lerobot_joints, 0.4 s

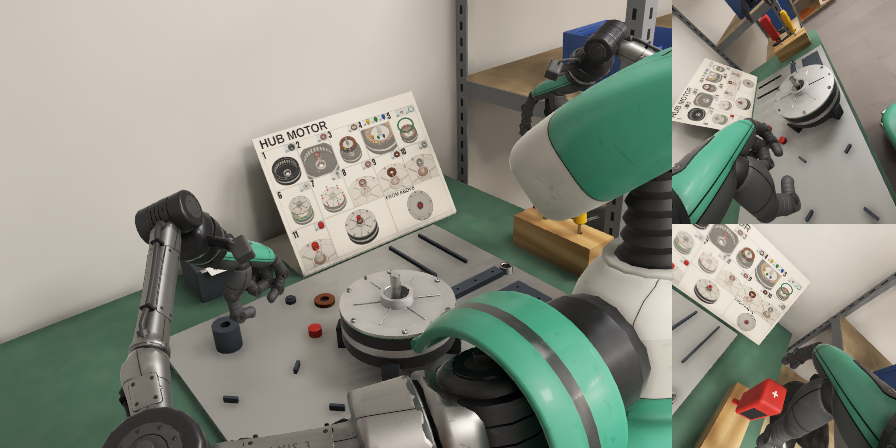R joints 103 78 -74 95 78 -76 20, 544 -429 253, 2 -4 -100, 100 -5 2, 96, tips 15 -9 124, 24 100 126, 6 103 125, -10 40 67, -21 39 60. L joints 83 67 -60 100 111 -79 -39, 485 236 191, -1 0 -100, -31 95 0, 16, tips 17 -25 106, 17 -69 108, 6 -44 74, -10 -40 66, -21 -39 60. Torso joints 239. Base. Camera -269 554 742, 76 -46 -46, -56 -83 -9
{"right_j1.pos": 103.1, "right_j2.pos": 77.6, "right_j3.pos": -73.8, "right_j4.pos": 95.3, "right_j5.pos": 78.3, "right_j6.pos": -76.0, "right_j7.pos": 19.5, "right_grip.pos": 100, "right_thumb_x.pos": 15.0, "right_thumb_y.pos": -9.4, "right_thumb_z.pos": 123.9, "right_index_x.pos": 23.7, "right_index_y.pos": 100.4, "right_index_z.pos": 125.9, "right_middle_x.pos": 6.5, "right_middle_y.pos": 102.9, "right_middle_z.pos": 125.3, "right_ring_x.pos": -9.7, "right_ring_y.pos": 40.4, "right_ring_z.pos": 66.8, "right_little_x.pos": -21.3, "right_little_y.pos": 38.9, "right_little_z.pos": 60.2, "left_j1.pos": 83.4, "left_j2.pos": 66.7, "left_j3.pos": -60.0, "left_j4.pos": 100.1, "left_j5.pos": 111.2, "left_j6.pos": -79.1, "left_j7.pos": -39.1, "left_grip.pos": 17, "left_thumb_x.pos": 17.2, "left_thumb_y.pos": -25.2, "left_thumb_z.pos": 106.4, "left_index_x.pos": 17.0, "left_index_y.pos": -68.6, "left_index_z.pos": 107.7, "left_middle_x.pos": 6.0, "left_middle_y.pos": -43.6, "left_middle_z.pos": 73.9, "left_ring_x.pos": -9.6, "left_ring_y.pos": -40.4, "left_ring_z.pos": 66.2, "left_little_x.pos": -21.0, "left_little_y.pos": -38.7, "left_little_z.pos": 59.8, "t1.pos": 239.2, "forward.pos": 0.0, "left.pos": 0.0, "turn_left.pos": 0.0}

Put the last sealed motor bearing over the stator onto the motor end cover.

{"right_j1.pos": 101.0, "right_j2.pos": 79.0, "right_j3.pos": -73.5, "right_j4.pos": 110.9, "right_j5.pos": 73.6, "right_j6.pos": -79.1, "right_j7.pos": 36.9, "right_grip.pos": 63, "right_thumb_x.pos": 15.2, "right_thumb_y.pos": 8.9, "right_thumb_z.pos": 124.7, "right_index_x.pos": 23.7, "right_index_y.pos": 80.1, "right_index_z.pos": 125.5, "right_middle_x.pos": 6.4, "right_middle_y.pos": 82.6, "right_middle_z.pos": 125.3, "right_ring_x.pos": -9.7, "right_ring_y.pos": 40.6, "right_ring_z.pos": 65.9, "right_little_x.pos": -21.0, "right_little_y.pos": 38.6, "right_little_z.pos": 59.7, "left_j1.pos": 83.4, "left_j2.pos": 66.7, "left_j3.pos": -60.0, "left_j4.pos": 100.1, "left_j5.pos": 111.2, "left_j6.pos": -79.1, "left_j7.pos": -39.1, "left_grip.pos": 16, "left_thumb_x.pos": 17.2, "left_thumb_y.pos": -24.9, "left_thumb_z.pos": 106.5, "left_index_x.pos": 16.8, "left_index_y.pos": -68.6, "left_index_z.pos": 107.7, "left_middle_x.pos": 6.0, "left_middle_y.pos": -43.7, "left_middle_z.pos": 74.1, "left_ring_x.pos": -9.6, "left_ring_y.pos": -40.5, "left_ring_z.pos": 66.2, "left_little_x.pos": -20.9, "left_little_y.pos": -38.7, "left_little_z.pos": 60.0, "t1.pos": 239.2, "forward.pos": 0.0, "left.pos": 0.1, "turn_left.pos": 0.0}
